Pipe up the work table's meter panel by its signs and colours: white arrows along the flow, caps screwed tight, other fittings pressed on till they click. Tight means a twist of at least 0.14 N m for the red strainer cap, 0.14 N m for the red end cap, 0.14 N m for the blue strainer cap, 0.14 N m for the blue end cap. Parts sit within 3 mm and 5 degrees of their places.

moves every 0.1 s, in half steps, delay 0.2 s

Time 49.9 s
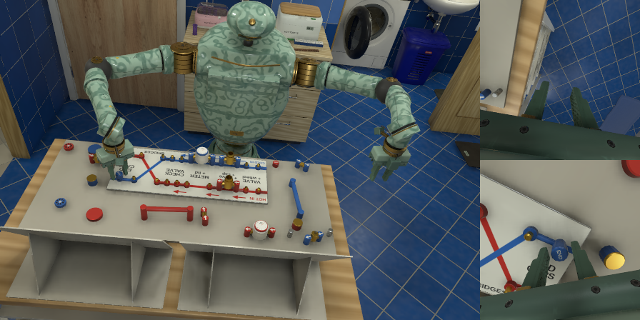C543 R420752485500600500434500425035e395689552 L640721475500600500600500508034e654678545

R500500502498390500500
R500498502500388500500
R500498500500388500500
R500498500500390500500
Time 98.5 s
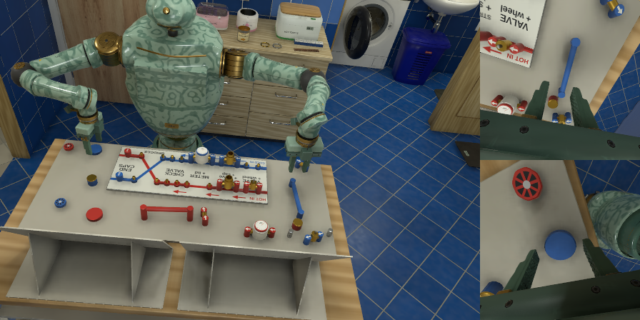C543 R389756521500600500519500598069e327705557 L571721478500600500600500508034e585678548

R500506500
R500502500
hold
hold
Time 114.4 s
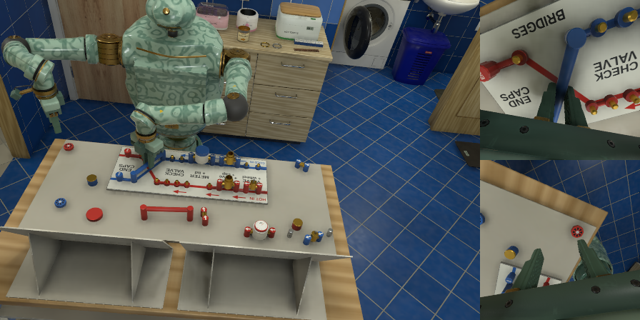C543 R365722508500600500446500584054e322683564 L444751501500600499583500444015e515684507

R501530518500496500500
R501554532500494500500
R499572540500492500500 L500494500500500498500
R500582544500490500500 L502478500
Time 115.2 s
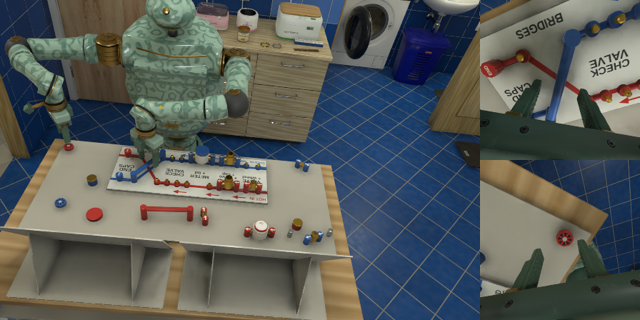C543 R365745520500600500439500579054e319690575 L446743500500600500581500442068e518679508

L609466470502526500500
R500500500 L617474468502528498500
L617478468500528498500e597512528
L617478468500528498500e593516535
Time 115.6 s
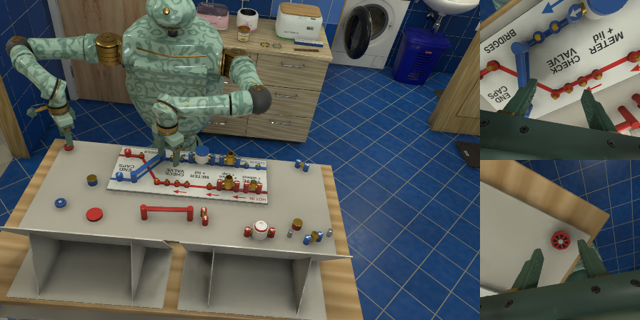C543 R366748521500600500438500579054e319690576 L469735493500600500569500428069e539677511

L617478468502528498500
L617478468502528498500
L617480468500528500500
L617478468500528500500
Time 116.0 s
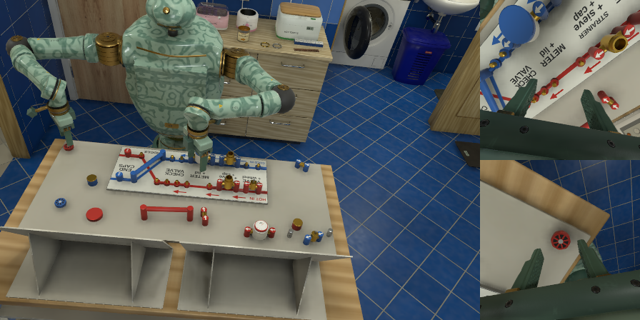C543 R366748521500600500438500579054e319690576 L493730486500600500553500415069e558679519

L617478468500528498500
L617478468500528498500
L615478468502528498500
L617478468502528498500
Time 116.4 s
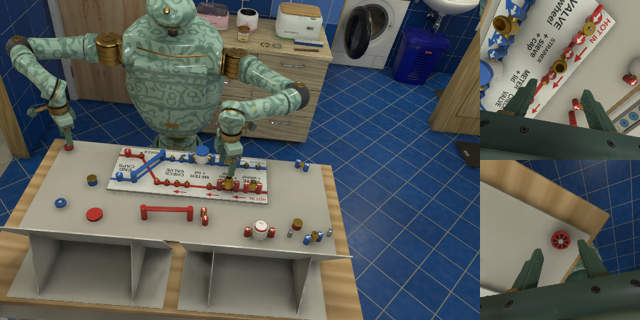C543 R366748521500600500438500579054e319690576 L518725478499600500533500406069e570681529

L615478468500528498500
L611482470500526498500
L603488472500524498500
L577500479500518498500
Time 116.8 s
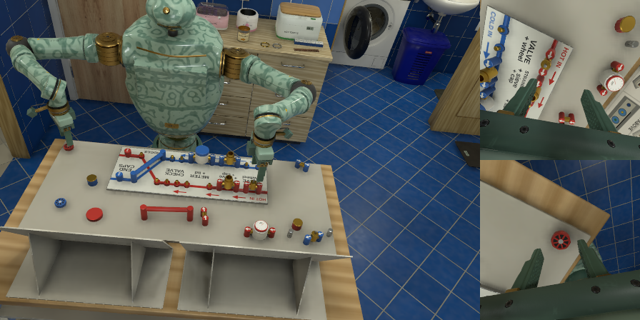C543 R366748521500600500438500579054e319690576 L543721471499600500513500401069e576682534

L550510486498512498500
L524508493
hold
L500500500500500500500
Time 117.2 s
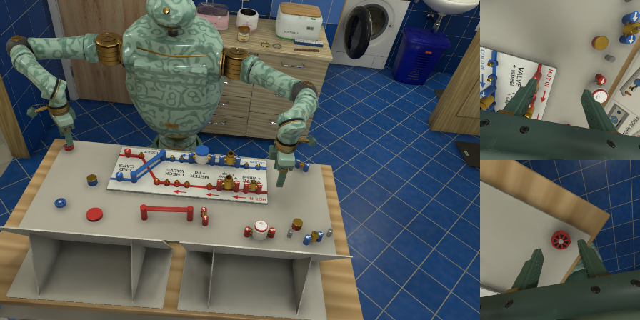C543 R366748521500600500438500579054e319690576 L555721468500600500503500400069e577684535

hold
hold
L498498502
hold
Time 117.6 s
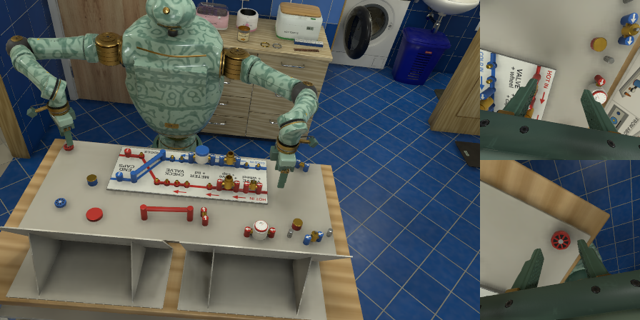C543 R366748521500600500438500579054e319690576 L555722468500600500503500400069e577684535

R500504502
R498514502
R498526502
R500536502
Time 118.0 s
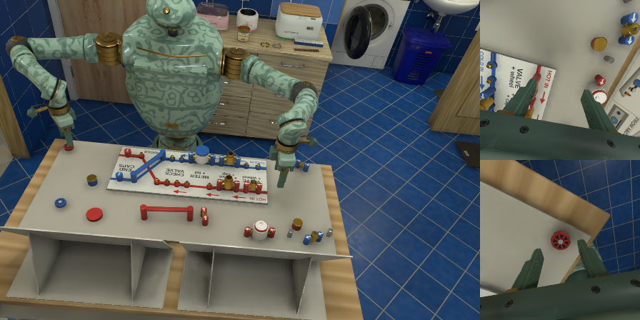C543 R366749521500600500438500579054e319690576 L555721468500600500503500400069e577684535

R500538502
R500530500
R500520500
R500510500
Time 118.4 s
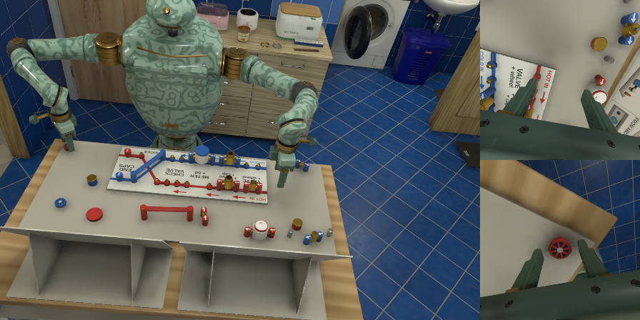C543 R365757522500600500438500579054e319692576 L555721468500600500503500400069e577684535

hold
R500500502
R500500502500500500469
hold
hold
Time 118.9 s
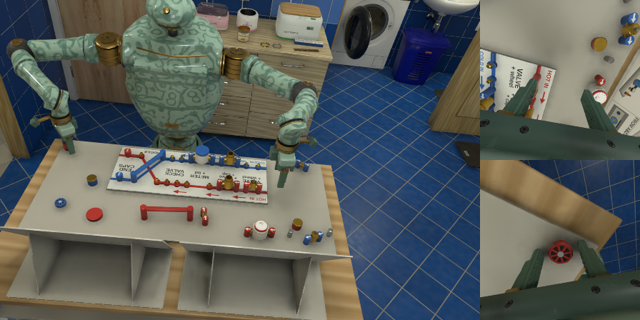C543 R366758522500600500438500579054e319692576 L555721468500600500503500400069e577684535

hold
hold
hold
R500486500
R500472502
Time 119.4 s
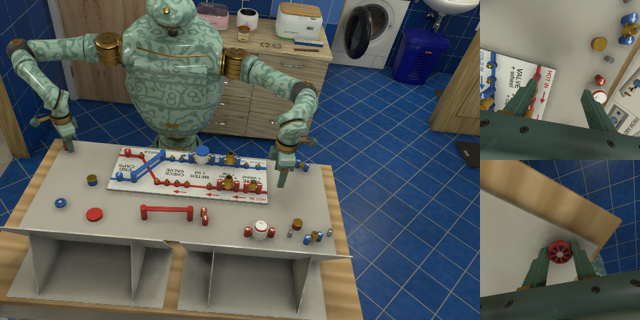C543 R365758522500600500438500579035e319692576 L555721468500600500503500400069e577684535

R500456502
R500444502
R500450502
R500466500
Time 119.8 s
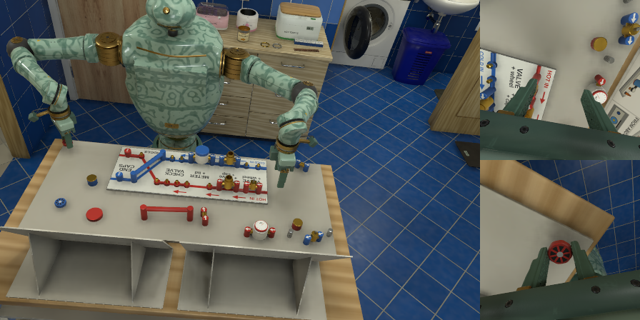C543 R366750522500600499438500579035e319690577 L555721468500600500503500400069e577684535

R500482500
hold
hold
hold
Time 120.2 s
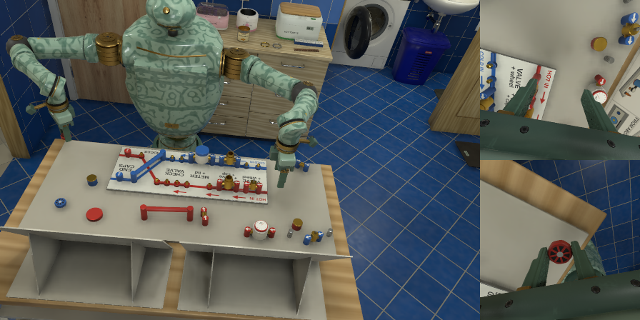C543 R366745522500600500438500579035e319690577 L555721468500600500503500400069e577684535

hold
B500501500
B501507500
B502518500
B502532501
B503543501
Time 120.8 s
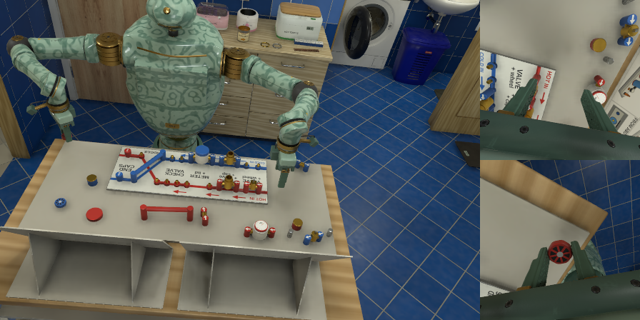C543 R368745521500600500438500579035e322690576 L557721467500600500503500400069e580684535

B504551501
B505555501
B505556500
B504553500
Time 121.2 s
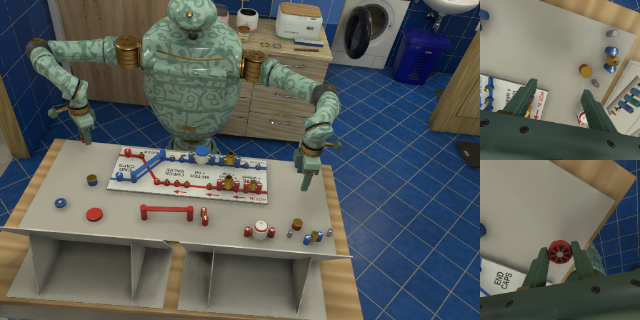C543 R390745518500600500438500579035e343690573 L580721465500600500503500400069e601684533

B503548501
B503539501
B502527500
L496498500 B501514500
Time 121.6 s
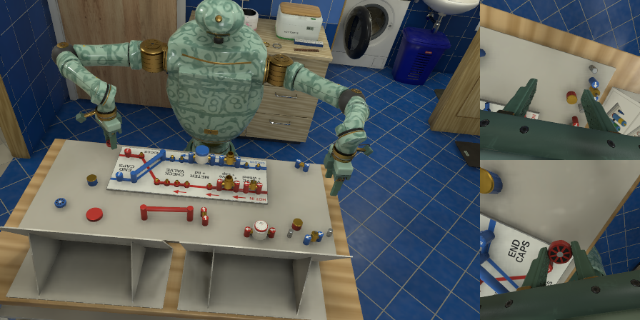C543 R412745516500600500438500579035e364690571 L601722463500600500503500400069e622684531

hold
hold
hold
hold
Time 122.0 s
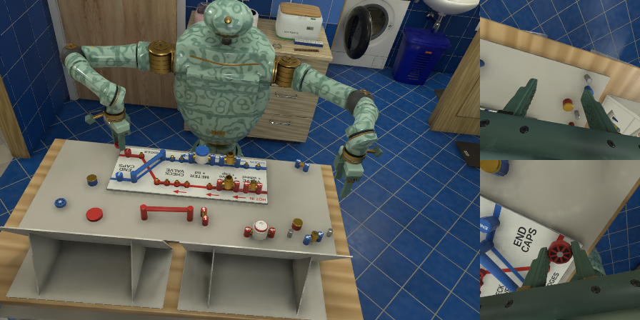C543 R415745516500600500438500579035e368690570 L604721463500600500503500400069e626684530

hold
hold
R502500500
R518498495500496500500
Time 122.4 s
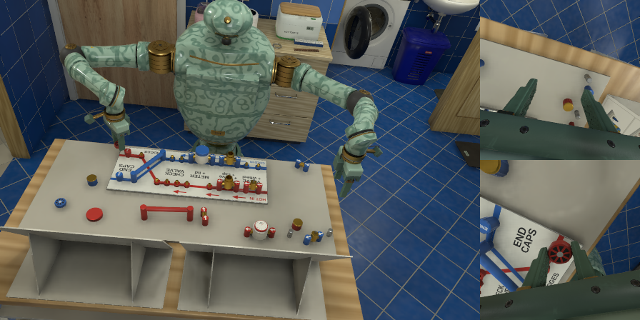C543 R415745516500600500438500579035e368690570 L604721463500600500503500400069e626684530

R540494491500492500500
R571492482500488500500
R597490473500484500500
R611488468500480500500
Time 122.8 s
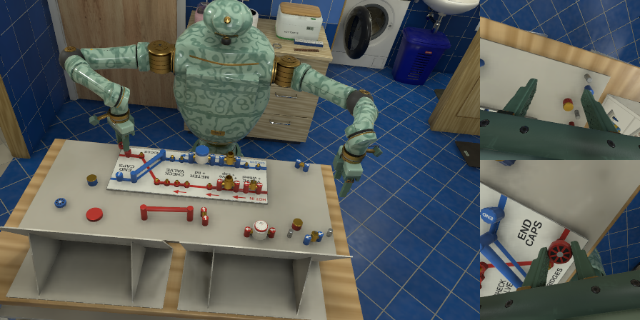C543 R423744513500600500434500575035e370691561 L604721463500600500503500400069e626684530

R617488468500478498500
R619488470500478498500
R619488470500480498500
R619488468498480498500
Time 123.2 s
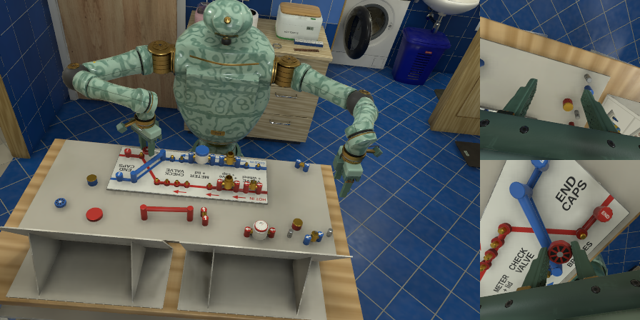C543 R448742506499600500423499564035e383692536 L604721463500600500503500400069e626684530

R619488466498478498500
R619486468500478498500
R619488468500478498500
R619488468498478498500
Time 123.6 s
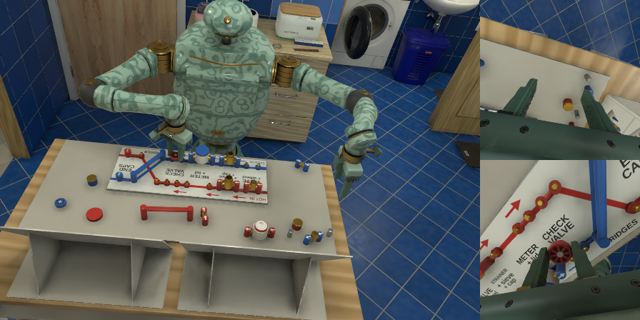C543 R474739499499600500414499551035e405691517 L604721463500600500503500400069e626684530

R619488468498480498500
R619488466500480498500
R619488466500478498500
R619488466498478498500
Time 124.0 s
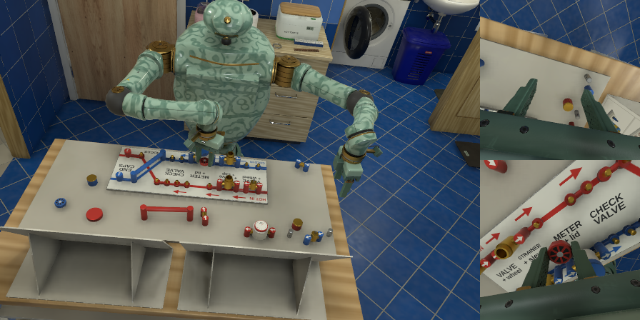C543 R500737492499600501407499537035e430688507 L604721463500600500503500400069e626684530

R617488466498478498500
R613492468498480498500
R605498471498482498500
R579506477498486498500
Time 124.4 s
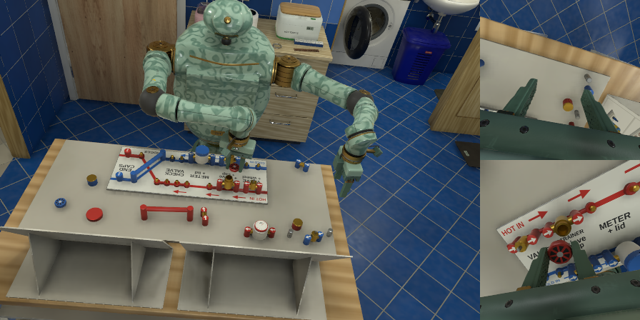C543 R526735485499600501402499521035e458684507 L604721463500600500503500400069e626684530

R548512484498490498500
R520510489
hold
hold
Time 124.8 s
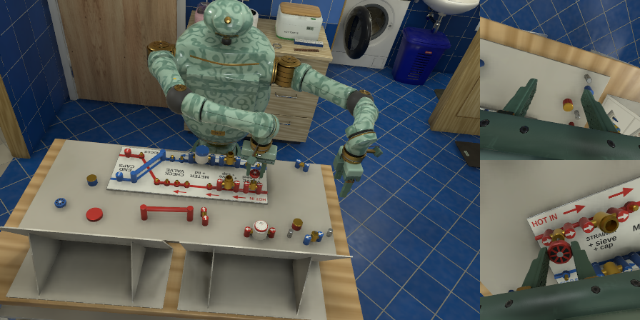C543 R538737481499600500401499513035e472684511 L604722463500600500503500400069e626684530

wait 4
R498500500
hold
hold
R500498500
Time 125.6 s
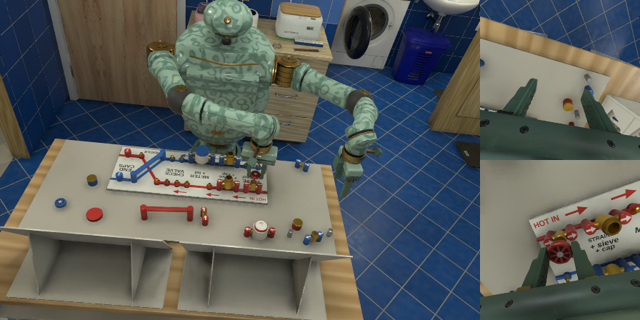C543 R537737481500600500401500514035e472684511 L604722463500600500503500400069e626684530

hold
R500502502
R498508502
R498512500
R500514500
R500514502
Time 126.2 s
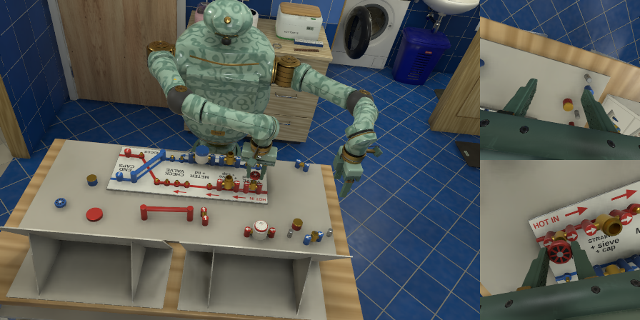C543 R537738481500600500401500514035e472685511 L604722463500600500503500400069e626684530

R500516502
R498518500
R500518500
R500516502
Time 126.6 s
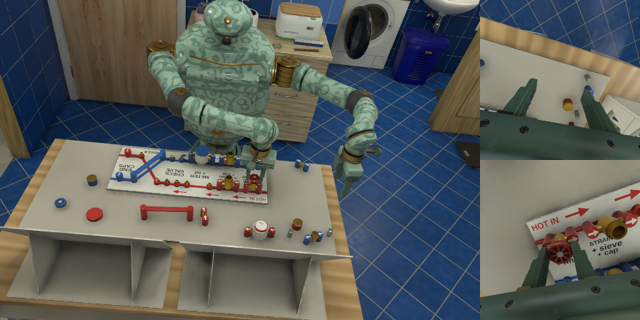C543 R537742481500600500401500514035e472687511 L604721463500600500503500400069e626684530

R500522502
R500526500
R500526500502500500500
hold
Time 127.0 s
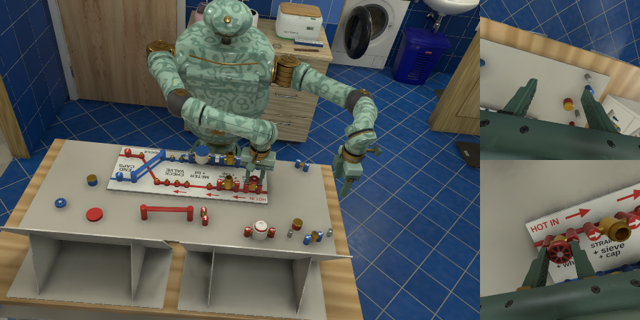C543 R537743481500600499401500514035e472688511 L604721463500600500503500400069e626684530

hold
R500512500
R500502500
R500498500
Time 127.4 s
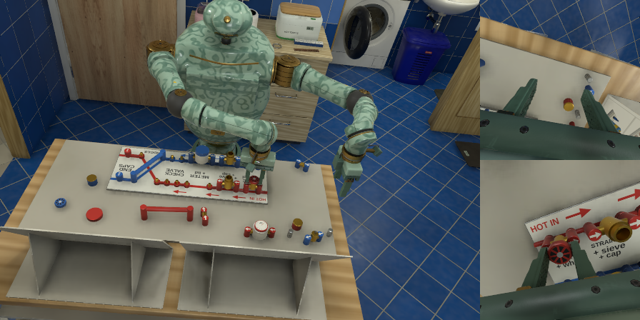C543 R537743481500600499401500514035e472688511 L604721463500600500503500400069e626684530

R500496500
hold
hold
R500496500500500500513
R500498500
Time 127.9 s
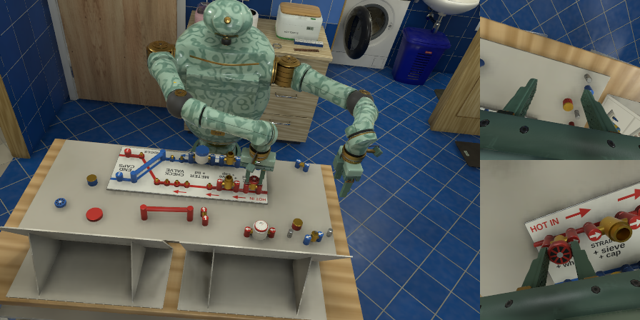C543 R537743481500600500401500514035e472688511 L604721463500600500503500400069e626684530

hold
R498494502
R498478502
R494464496500500500482
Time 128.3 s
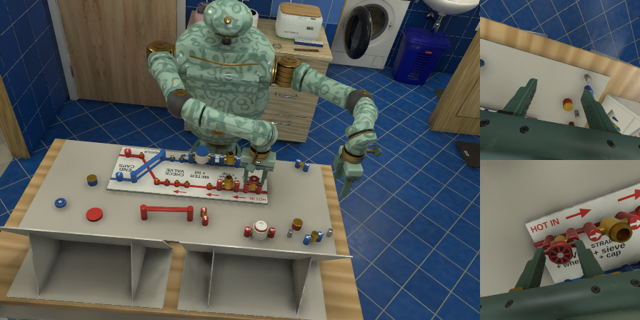C543 R537743481500600500401500513048e472687511 L604721463500600500503500400069e626684530

R467464475500492500500
R438470450500484500500
R416488435500480500500
R408504429500480500500
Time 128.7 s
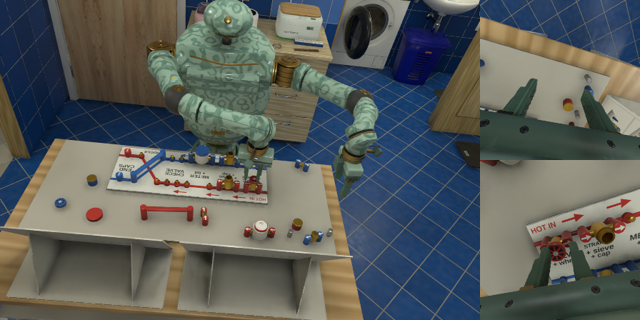C543 R531736475500600500400500508030e467683509 L604721463500600500503500400069e626684530

R408512427500478500500
R410514427500478500500
R412516431500480500500
R420520437498482500500
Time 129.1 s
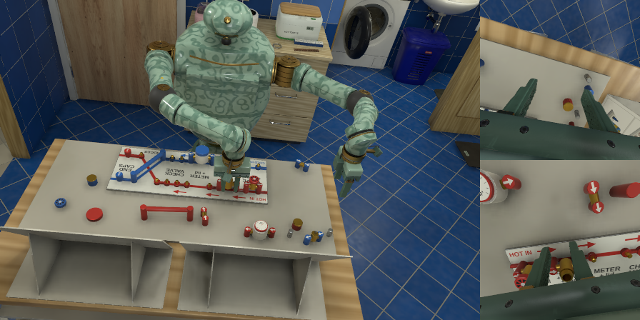C543 R511737459500600500400500492030e456683507 L604721463500600500503500400069e626684530

R443522454498486500500
R467522475498492500500
R486514490498496500500
R494504496
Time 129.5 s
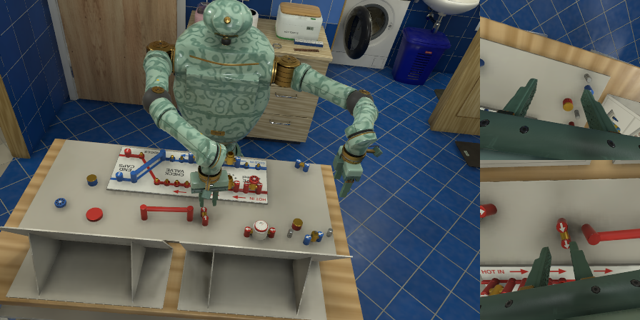C543 R497742449500600500402500481030e453685506 L604721463500600500503500400069e626684530

hold
hold
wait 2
R502498504
hold
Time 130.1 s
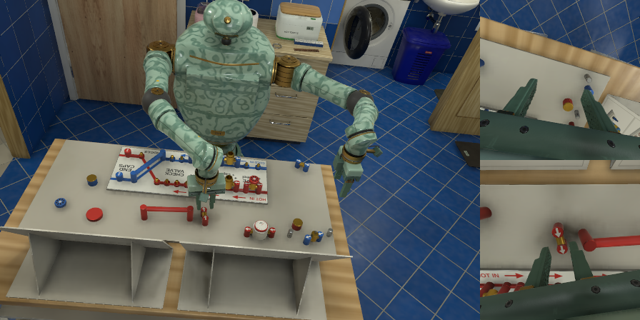C543 R497743448500600500402500481030e453686506 L604721463500600500503500400069e626684530

hold
hold
R498512500
R498528500500498500500
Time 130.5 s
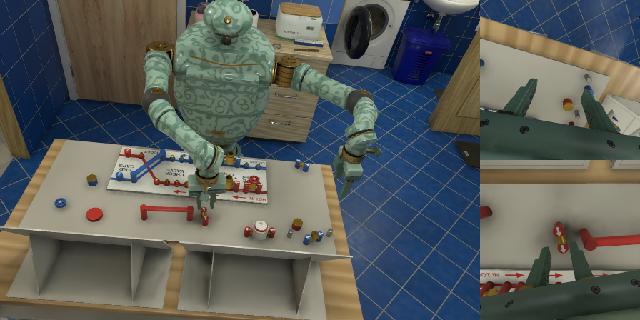C543 R497743449500600500402500481030e453685506 L604721463500600500503500400069e626684530

R498546500
R500554502
R500548502
R500536502
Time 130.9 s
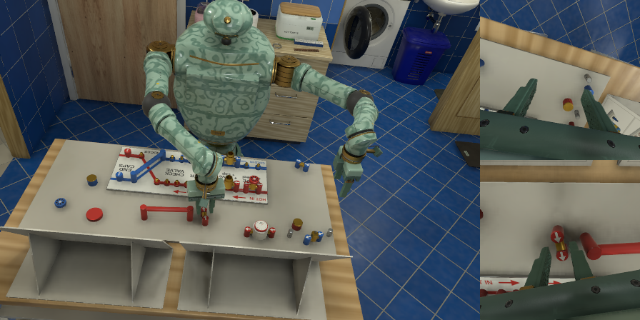C543 R497752449500600500402500480030e453691506 L604722463500600500503500400069e626684530

R500520500
R500508500
hold
R500500502
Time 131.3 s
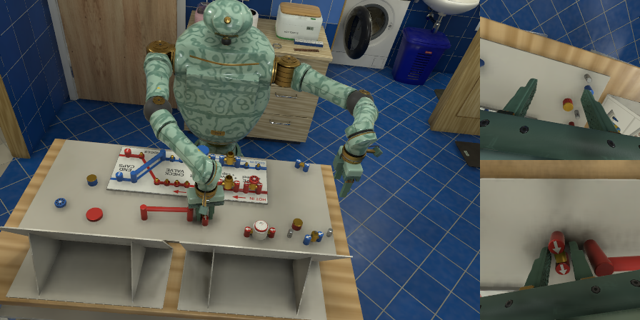C543 R497757449500600500402500480030e454694506 L604721463500600500503500400069e626684530

R500498502500500500470
hold
hold
hold
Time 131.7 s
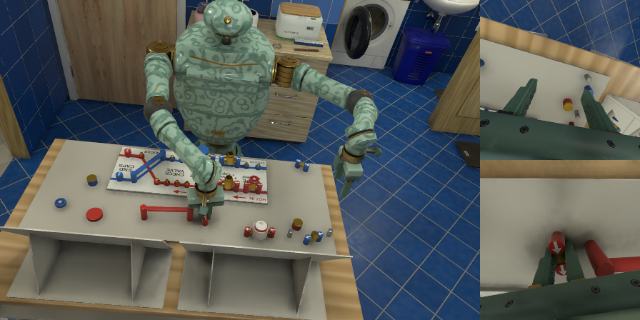C543 R497757449500600500402500480015e454694506 L604722463500600500503500400069e626684530

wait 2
R498482502500498500500
R496460504500496500500
R488434512500488500500
R479420527500474500500e444458498
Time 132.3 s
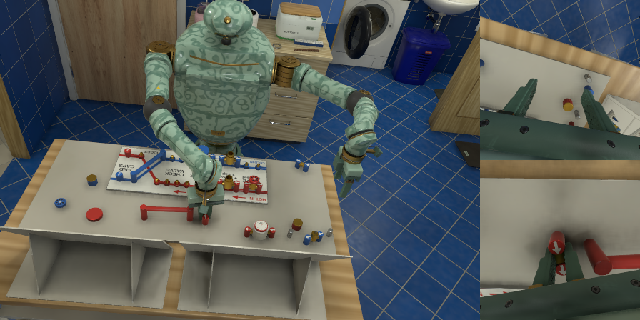C543 R496753449500600500402500478015e452691506 L604722463500600500503500400069e626684530

R459434545500452500500
R444458560500434500500
R436482570502426500500
R436498574502422500500
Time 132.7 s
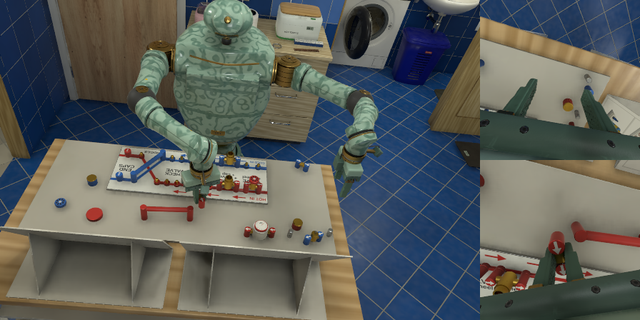C543 R489740457500600499415499448015e435683507 L604722463500600500503500400069e626684530

R436506574502420500500
R436508574502422500500
R438510570502424502500
R444514564500432502500
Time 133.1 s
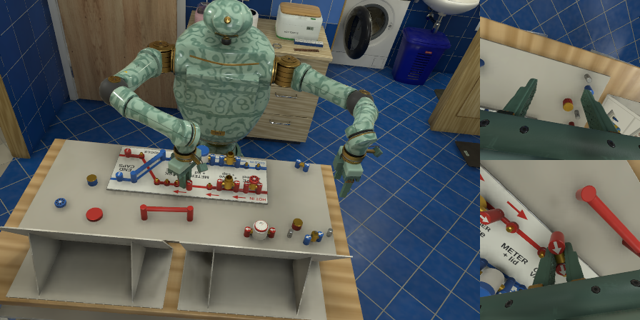C543 R475741473501600499458500409015e415681512 L604722463500600500503500400069e626684530

R459518547502450500500
R477520529502470500500
R488514512502486500500
hold
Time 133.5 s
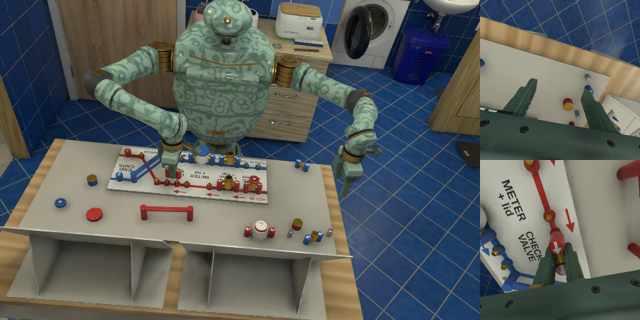C543 R467745483500600500494500400015e404681518 L604721463500600500503500400069e626684530

hold
hold
R500506502
R500514502
R500518500
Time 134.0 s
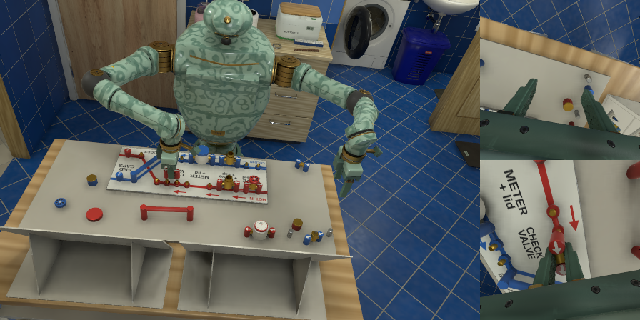C543 R466745483500600501496501400015e404681518 L604721463500600500503500400069e626684530

R500518500
R500518500498498500500
R500518502
R500518502
